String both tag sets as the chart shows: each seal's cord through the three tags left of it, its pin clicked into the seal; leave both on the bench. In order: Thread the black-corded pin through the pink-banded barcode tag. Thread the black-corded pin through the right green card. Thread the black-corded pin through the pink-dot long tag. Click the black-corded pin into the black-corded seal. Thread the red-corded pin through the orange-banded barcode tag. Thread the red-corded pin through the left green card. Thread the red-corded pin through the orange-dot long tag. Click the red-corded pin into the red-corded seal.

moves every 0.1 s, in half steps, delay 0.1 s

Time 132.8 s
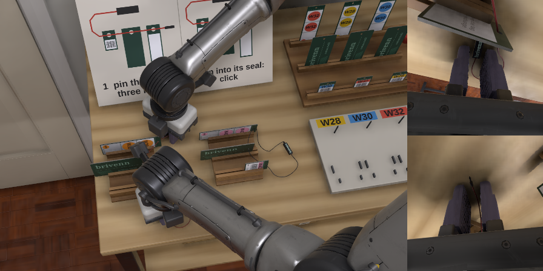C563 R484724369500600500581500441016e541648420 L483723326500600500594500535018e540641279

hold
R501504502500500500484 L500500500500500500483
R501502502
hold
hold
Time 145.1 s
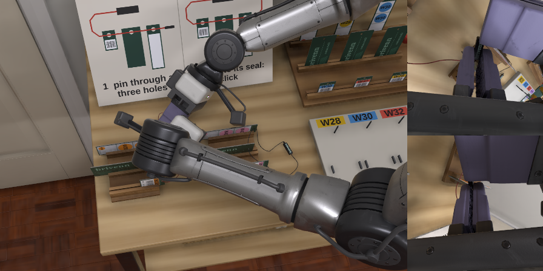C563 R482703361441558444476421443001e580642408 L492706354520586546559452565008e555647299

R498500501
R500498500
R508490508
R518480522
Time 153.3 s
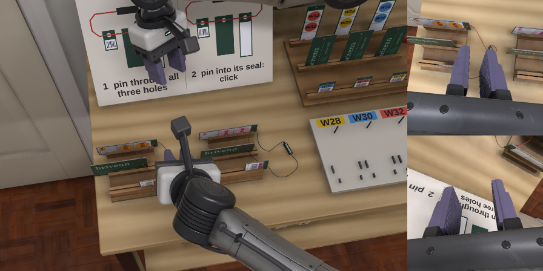C563 R483688381514593465431484430039e558647407 L487693341473563573596521517017e562639261

hold
hold
hold
hold
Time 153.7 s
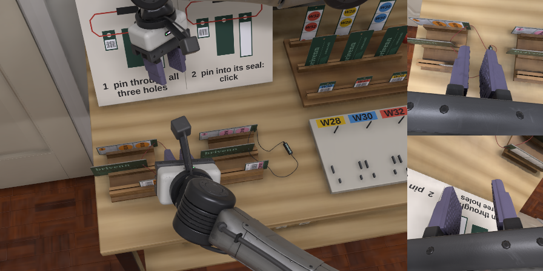C563 R483688381514593465431484430039e558647407 L487693341473563573596521517017e562639261

hold
hold
hold
hold
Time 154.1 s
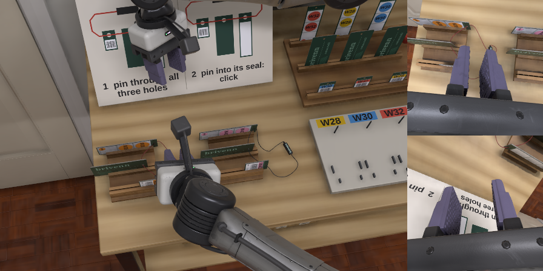C563 R483688381514593465431484430039e558647407 L487693341473563573596521517017e562639261

hold
hold
hold
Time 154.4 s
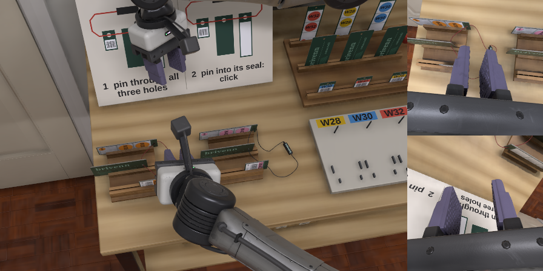C563 R483688381514593465431484430039e558647407 L487693341473563573596521517017e562639261

hold
hold
hold
hold
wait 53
done
